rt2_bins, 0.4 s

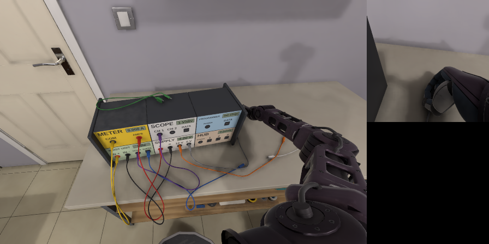R 548 -497 800, 33 37 -87, 75 -67 0, 0, tips 13 34 90, 16 41 91, 6 37 55, -8 33 50, -18 33 45. Base. Head -22 47. Camera 125 -33 1363, 64 -25 -73, -37 -93 0

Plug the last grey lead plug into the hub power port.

0 128 129 147 128 128 128 204 126 108 133 125 149 134 128 128 131 128 128 131 128 127 130 128 128 128 128 128
